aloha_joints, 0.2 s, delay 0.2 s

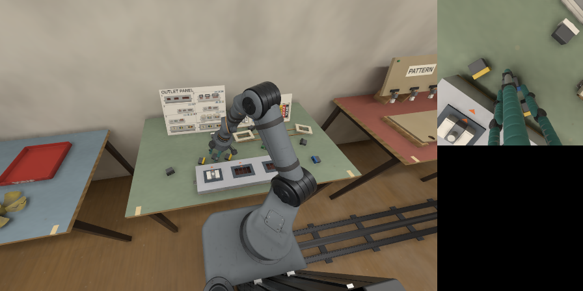R joints 47 -72 39 115 26 16 -90, 523 88 29, 16 20 -97, 98 -15 13, 53. Torso joints 753. Base. Camera 15 156 761, 62 -11 -78, -17 -99 0
[0.819, -1.251, 0.689, 2.011, 0.446, 0.282, -1.568, 0.41, 0.753, 0.000, 0.000, 0.000]

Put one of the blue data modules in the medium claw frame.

[0.612, -1.043, 0.526, 2.149, 0.217, 0.285, -1.167, 0.40, 0.753, 0.000, 0.000, 0.000]
